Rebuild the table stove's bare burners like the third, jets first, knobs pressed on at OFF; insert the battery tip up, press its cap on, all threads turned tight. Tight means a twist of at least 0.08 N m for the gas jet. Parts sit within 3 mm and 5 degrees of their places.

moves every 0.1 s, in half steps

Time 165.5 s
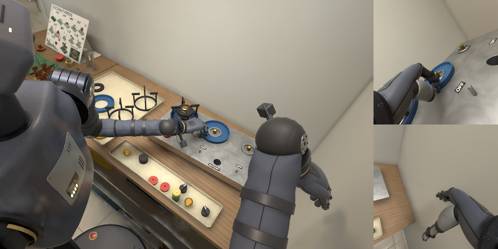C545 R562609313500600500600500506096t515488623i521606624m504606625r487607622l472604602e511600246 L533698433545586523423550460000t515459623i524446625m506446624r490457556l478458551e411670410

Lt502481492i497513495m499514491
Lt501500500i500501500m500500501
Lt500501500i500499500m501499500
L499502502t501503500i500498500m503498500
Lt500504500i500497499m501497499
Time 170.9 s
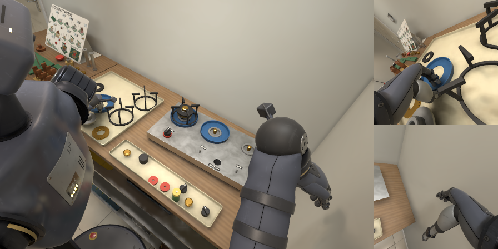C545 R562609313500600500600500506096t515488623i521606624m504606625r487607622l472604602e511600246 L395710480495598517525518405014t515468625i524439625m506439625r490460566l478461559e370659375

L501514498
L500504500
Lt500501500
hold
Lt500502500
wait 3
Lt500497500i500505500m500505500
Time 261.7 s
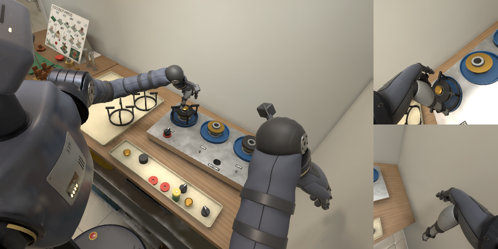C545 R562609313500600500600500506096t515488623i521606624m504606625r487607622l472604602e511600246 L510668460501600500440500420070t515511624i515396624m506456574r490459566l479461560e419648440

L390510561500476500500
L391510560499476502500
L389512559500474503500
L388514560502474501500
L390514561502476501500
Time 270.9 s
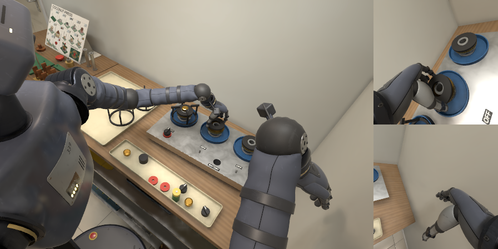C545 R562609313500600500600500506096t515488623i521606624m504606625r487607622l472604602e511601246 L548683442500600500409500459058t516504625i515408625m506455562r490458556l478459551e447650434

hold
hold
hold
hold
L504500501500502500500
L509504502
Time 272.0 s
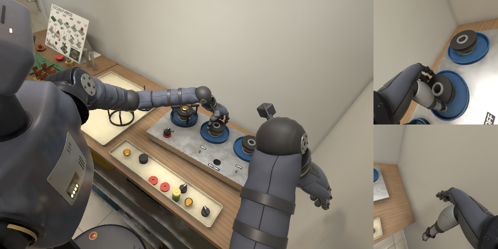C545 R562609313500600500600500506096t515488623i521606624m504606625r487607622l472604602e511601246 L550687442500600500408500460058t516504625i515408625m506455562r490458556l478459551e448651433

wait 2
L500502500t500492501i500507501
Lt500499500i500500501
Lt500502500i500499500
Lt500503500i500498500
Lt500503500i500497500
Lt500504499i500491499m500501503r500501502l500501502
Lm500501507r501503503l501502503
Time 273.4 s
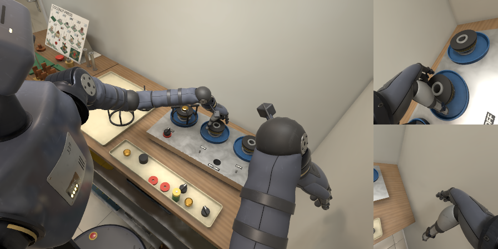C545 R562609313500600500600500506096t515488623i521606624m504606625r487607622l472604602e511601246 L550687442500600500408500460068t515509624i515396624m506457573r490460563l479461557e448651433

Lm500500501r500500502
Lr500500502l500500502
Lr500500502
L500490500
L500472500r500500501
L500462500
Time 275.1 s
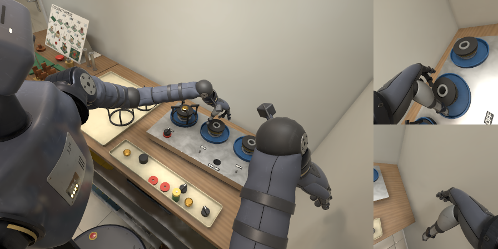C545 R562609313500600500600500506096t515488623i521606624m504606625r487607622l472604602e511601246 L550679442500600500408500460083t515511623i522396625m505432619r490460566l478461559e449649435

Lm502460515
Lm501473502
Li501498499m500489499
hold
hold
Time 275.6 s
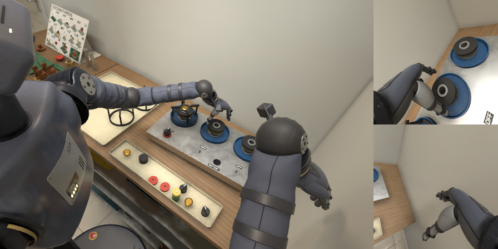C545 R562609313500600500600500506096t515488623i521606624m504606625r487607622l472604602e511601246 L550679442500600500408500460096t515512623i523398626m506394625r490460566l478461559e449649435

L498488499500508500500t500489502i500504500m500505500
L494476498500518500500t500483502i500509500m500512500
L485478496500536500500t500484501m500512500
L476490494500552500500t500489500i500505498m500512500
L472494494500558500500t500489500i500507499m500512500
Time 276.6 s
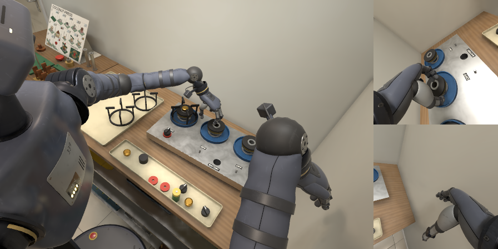C545 R562609313500600500600500506096t515488623i521606624m504606625r487607622l472604602e511601246 L535675438500600500411500546049t515485625i523421626m506422625r490460566l478461559e438640445

L445504486499560502500t500496499i500504499m500504499r500500499l500500499
L435504483500560500500t500498500i500502500m500501500r500500501l501500500
L417508477500552500500t500495500i500502500m500502500r500500499
L401512472499540502500t500501500i501500500m500499500r500500501e430496506
L388514469499524502500e410520489
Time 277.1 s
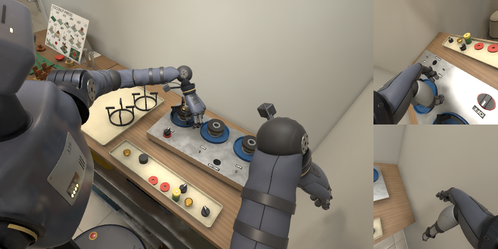C545 R563609313500600500600500506096t515488623i521606624m504606625r487607622l472604602e511600246 L513677433500600500442501581044t515483624i524424625m506424625r490460566l479461559e427637448

L382518467t500502500i500499500e393530475
L382520467e384526467
L382520467e386522455
L383524465
L383526465
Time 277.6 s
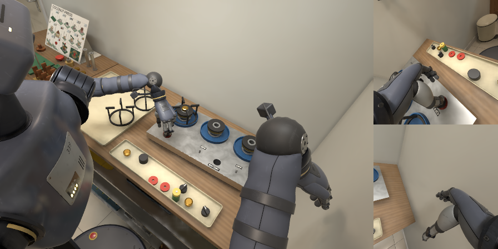C545 R562609313500600500600500506096t515488623i521606624m504606625r487607622l472604602e511600246 L481683423501600499443501582046t515484624i524423625m506423625r490460566l479461559e396644437

L386528465
L387532463
L388536462
L394540464e415504391
L409546468e439512390
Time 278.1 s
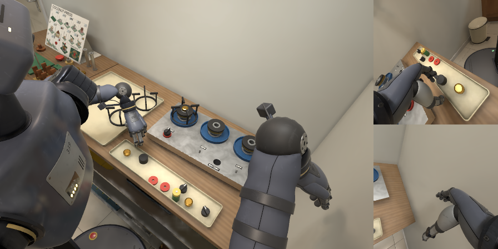C545 R562609313500600500600500506096t515488623i521606624m504606625r487607622l472604602e511600246 L451693414501600499443501582046t515484624i524423625m506423625r490460566l479461559e368645413

L429550471e462520398
L458548483e485518431
L485540493e500514470
L497524500
hold
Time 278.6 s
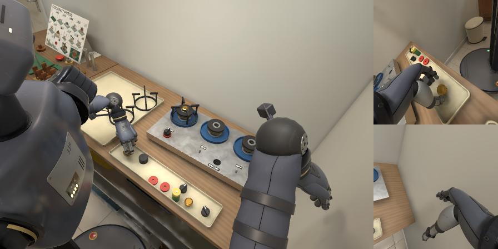C545 R562609313500600500600500506096t515488623i521606624m504606625r487607622l472604602e511601246 L443703411500600499443500582046t515484624i524423625m506423625r490460566l479461559e363648397

L500500500
hold
hold
hold
L503516502
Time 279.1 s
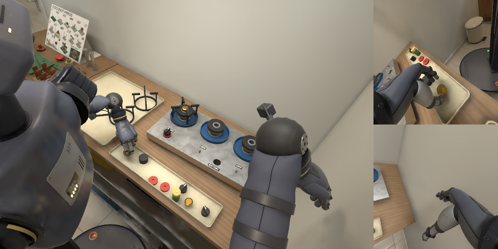C545 R562609312500600500600500506096t515488623i521606624m504606625r487607622l472604602e511600246 L443703411500600500443500582046t515484624i524423625m506423625r490460566l479461559e363648397

L503532502501500498500
L502532501
L500526500
L500514500
L500504500
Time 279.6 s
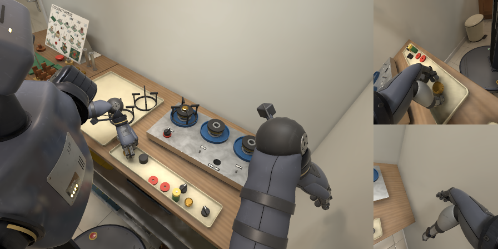C545 R562609312500600500600500506096t515488623i521606624m504606625r487607622l472604602e511600246 L443710411500600500443500582046t515484624i524423625m506423625r490460566l479461559e365650396

L500500500
hold
Lt500495500i500504500m500504500
Li500505500
Lt500495500i500505500m500504500
Lt500496500i500505500m500504500
Lt500496500i500504500m500504500
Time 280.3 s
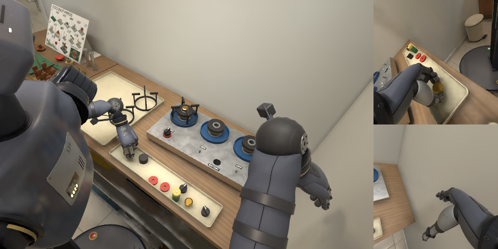C545 R562609313500600500600500506096t515488623i521606624m504606625r487607622l472604602e511600246 L443710411500600500443500582033t515478624i524430625m506429625r490460566l479461559e365650396

Lt500496500i500505500m500504500
Lt500496500i500504500m500504500
Lt499500500i500502500m501500500
Lt500494498m500501499r500500499
Lt501488497i499504499m500504498r500500497l500500498
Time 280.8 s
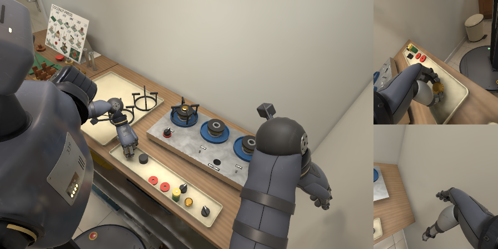C545 R562609312500600500600500506096t515488623i521606624m504606625r487607622l472604602e511600246 L443710411500600500443500582029t515475624i524432626m506431625r490460566l479461559e365650396

Lt502485496i499506498m500507498
Li499507498r500500497l500500497
Lr500500497
Lt501487497r500500497l501499498
Lr500500497l501499498
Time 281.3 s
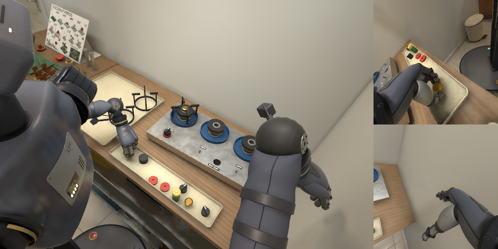C545 R562609313500600500600500506096t515488623i521606624m504606625r487607622l472604602e511600246 L443710411500600500443500582027t516474624i524432625m506432625r490460561l479460555e365650396

L500496500
L500474500r500500497l500500498
L504448501500498500500
L527428511500486500500r500499498l500500498
L556418523500474500500
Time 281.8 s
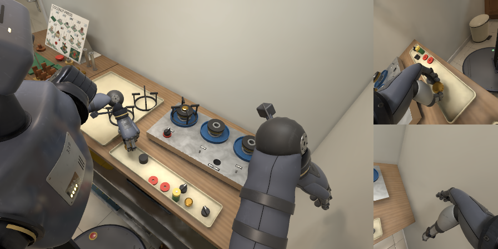C545 R562609312500600500600500506096t515488623i521606624m504606625r487607622l472604602e511600246 L447697413501600500437500578027t516474624i524433625m506432625r491460558l479460552e364649398

L582426531500468500500e549530545
L599442536499464502500r499499499l500499499e567540551
L608454537500460500500
L609460536500460500500
L610462534500460500500r500499499l500499499
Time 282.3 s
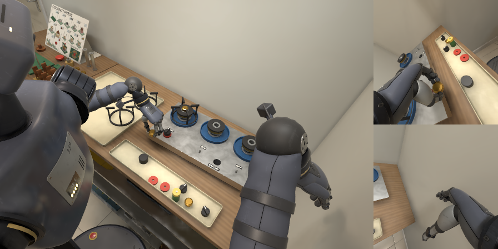C545 R562609313500600500600500506096t515488623i521606624m504606625r487607622l472604602e511600246 L475683422500600500414500551027t516474624i524433625m506432625r490459557l478459551e383657413

L613464534500462500500
L613468534501462498500e600518547
L614472532501460498500e603514537
L615476531500458500500e604508532
L615476531500458500500e606502526
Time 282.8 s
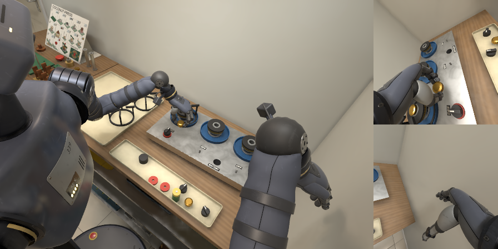C545 R562609313500600500600500506096t515488623i521606624m504606625r487607622l472604602e511600246 L507675431499600500401499515027t516474624i524433625m506432625r490458556l478458551e411661426

L615480531501458498500e609498516
L617484532501456498500e611496507
L618492530501454498500e612496495
L616500529501452498500
L603514524501454498500
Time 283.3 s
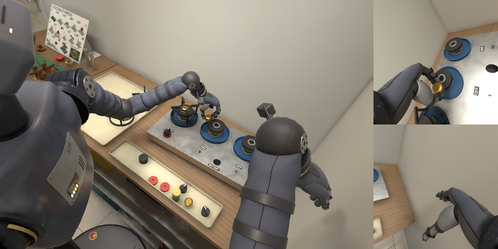C545 R562609313500600500600500506096t515488623i521606624m504606625r487607622l472604602e511601246 L539672440500600500404500472027t516474624i524432625m506432625r490458556l478458551e442659427

L582528518501460498500
L548538509501478498500
L519538502501494498500
L501526498
L497512498500500500500
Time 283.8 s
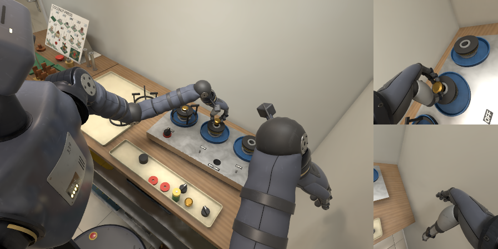C545 R562609313500600500600500506096t515488623i521606624m504606625r487607622l472604602e511601246 L548679442500600500409500459027t516474624i524433625m506432625r490458556l478458551e452659422

hold
hold
hold
hold
hold
L501500498
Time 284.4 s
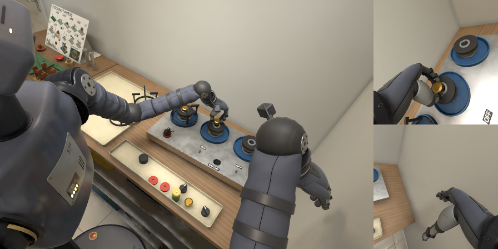C545 R562609313500600500600500506096t515488623i521606624m504606625r487607622l472604602e511601246 L548680442500600500409500459027t516474624i524433625m506432625r490458556l478458551e451660422

L504506498
L504516498
L501522498
L500518500
L500510500
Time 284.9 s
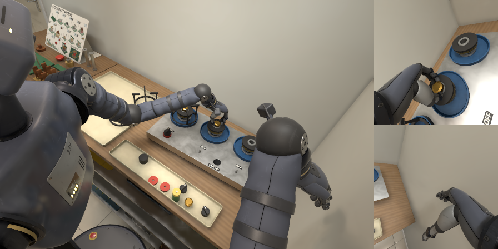C545 R562609313500600500600500506096t515488623i521606624m504606625r487607622l472604602e511601246 L549684442500600500409500459027t515474624i524433625m506432625r490458556l478458551e451660421

hold
hold
hold
L500502500t500494499i500504499m500504499
Lt501500500i500500501m500501500
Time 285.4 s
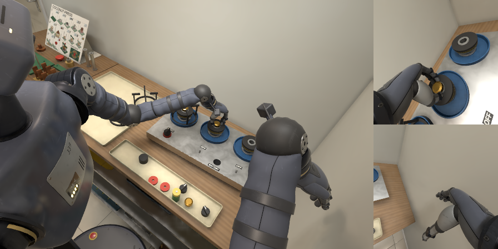C545 R562609313500600500600500506096t515488623i521606624m504606625r487607622l472604602e511601246 L549684442500600500409500459028t515475624i524433625m506432625r490458556l478458551e451661421

Lt500501500i500498500m500498500
Lt500502500i500497500m500497500
Lt500503500i500496500m500496500
Lt500506500i500494500m500494500r500501502l500501501
Li500495500r500503503l501503503
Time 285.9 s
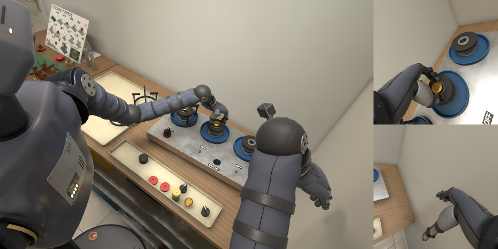C545 R562609313500600500600500506096t515488623i521606624m504606625r487607622l472604602e511601246 L549684442500600500409500459040t515480624i524426626m506425625r490459557l478459551e451661421

Li500495500r500501506l500501504
Li500498500r500500504l500501503
Lr500500503l501501505
Lr500500502
Lr500500502l501500504
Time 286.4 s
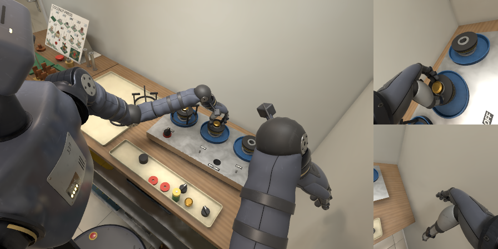C545 R562609313500600500600500506096t515488623i521606624m504606625r487607622l472604602e511601246 L549684442500600500409500459044t515482624i524424626m506424625r490460563l479461559e451661421

Lr500500502l500500502
Lr500500502
Lr500500502
L498486499t500501500i500499500m500499500
L498462499
L499448482498512499500
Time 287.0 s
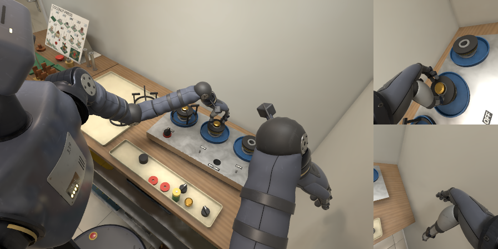C545 R562609313500600500600500506096t515488623i521606624m504606625r487607622l472604602e511601246 L549679441501600500409500460045t515483624i524423626m507423625r490460566l479461560e452660421

L497450452496532499500
L493462421493548500500
L487472399491554498500
L481482390491552498500
L477488386493550500500
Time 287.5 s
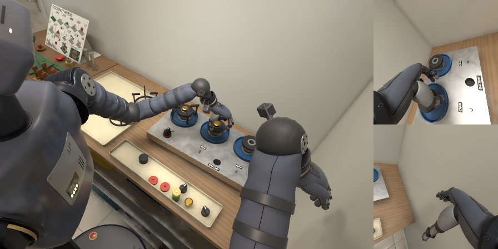C545 R562609313500600500600500506096t515488623i521606624m504606625r487607622l472604602e511601246 L545671417500600494400501503046t515483624i524423626m507423625r490460566l479461560e451659422

L472494385493548502500
L468500387492546501500
L464506389490544503500
L461510389492544504500e498516473
L457516391495542504500e496518469
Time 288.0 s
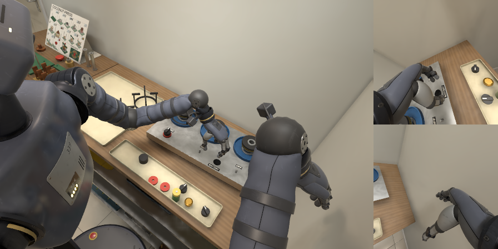C545 R562609313500600500600500506096t515488623i521606624m504606625r487607622l472604602e511600246 L535672386494599489411500545046t515483624i524423626m507423625r490460566l479461560e450663417

L452522395495540504500e491520473
L448532400494540505500e487520475
L446540406494540505500e485520473
L449554415495538504500
L453570426495536504500
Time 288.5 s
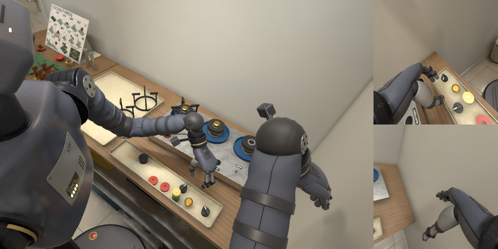C545 R562609312500600500600500506096t515488623i521606624m504606625r487607622l472604602e511600246 L521683360486598488434500575046t515483624i524423626m507423625r490460566l479461560e447668410

L461580445496528502500
L474582465499516502500
L486570482499508502500
L494552495
L498532499
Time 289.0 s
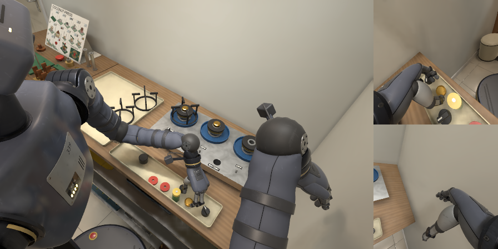C545 R562609313500600500600500506096t515488623i521606624m504606625r487607622l472604602e511600246 L516702353483598488443500582046t515483624i524423626m507423625r490460566l479461560e440671407

L500512500
hold
hold
hold
L500516503500496500500
L502532504500494500500
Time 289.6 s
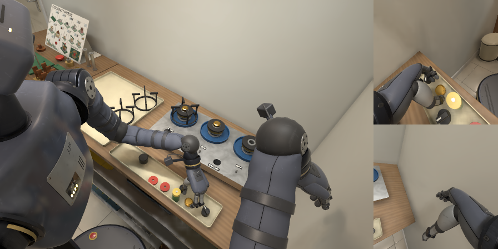C545 R562609312500600500600500506096t515488623i521606624m504606625r487607622l472604602e511600246 L516704353484598488442500581046t515483624i524423626m507423625r490460566l479461560e439672406

L500534503
L500526500
L498516499
L500504500501500498500
L500500500
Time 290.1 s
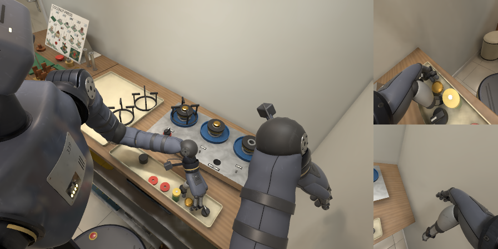C545 R562609312500600500600500506096t515488623i521606624m504606625r487607622l472604602e511600246 L516710354484598488441500581046t515483624i524423626m507423625r490460566l479461560e437672405

hold
Lt500496500i500505500m500504500
Lt500495500m500505500
Li500506500m500505500
Lt500496500i500506500m500505500
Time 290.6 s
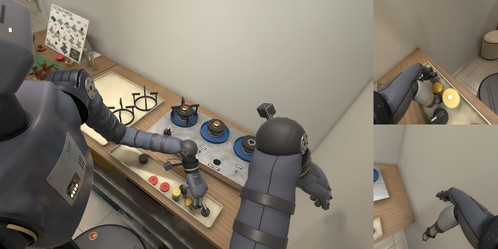C545 R562609312500600500600500506096t515488623i521606624m504606625r487607622l472604602e511600246 L516710354484598488441500581035t515479624i524429626m506428625r490460566l479461560e437672405

Lt500496500i500506500m500505500
Li500506500m500505500
Lt499500500i500506500m500505500
Lt500497499i499502499m500501499
Lt501490498i499503499m500502499r500500498l500499498
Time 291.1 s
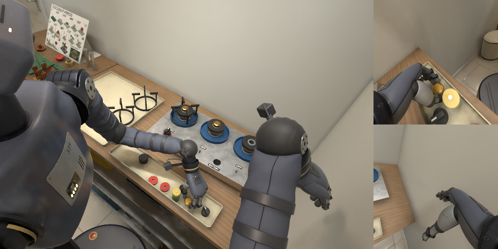C545 R562609312500600500600500506096t515488623i521606624m504606625r487607622l472604602e511600246 L516710353484598488441500581030t515478624i524434626m507433625r490460566l479461560e437672405

Lt502483496i499504498m500504498r500500497l501500497
Lt501485497i499506498r500500497l501500497
Li499508498m499507498r500500497l501500497
Lr500500497
Lr500500497l500500498
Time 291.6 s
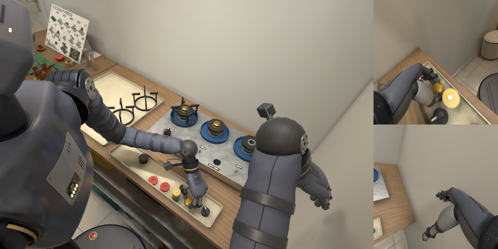C545 R562609312500600500600500506096t515488623i521606624m504606625r487607622l472604602e511600246 L516710354484598488441500581027t515475624i524434625m506433625r490460561l479461555e437672405

Lt501486497r500500497l500500498
L500494500e500502493
L502472501r500499498l500499498
L506446502500498500500
L519420515500490500500
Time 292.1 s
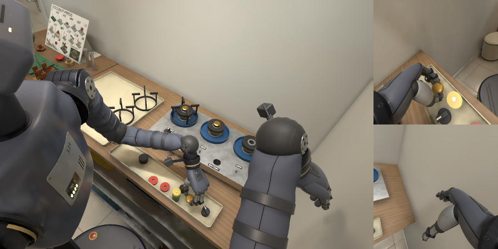C545 R562609312500600500600500506096t515488623i521606624m504606625r487607622l472604602e511600246 L517701354485598488439500580027t515475624i524434625m506433625r490459558l479460552e439672406

L536402528500480500500r499499499l500499499
L557406544499472502500
L573420556499466502500
L583438566500464500500r500499499l500499499e558480504
L586450572502462501500
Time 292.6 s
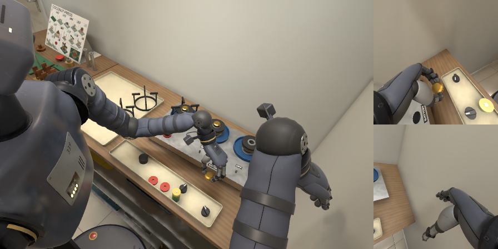C545 R562609312500600500600500506096t515488623i521606624m504606625r487607622l472604602e511601246 L536680368488598484419500558027t515475624i524434625m506433625r490458556l478458551e452667408

L589460574500460500500
L590470580501460498500
L588478583501460498500
L588484586501460498500
L588492586501458498500
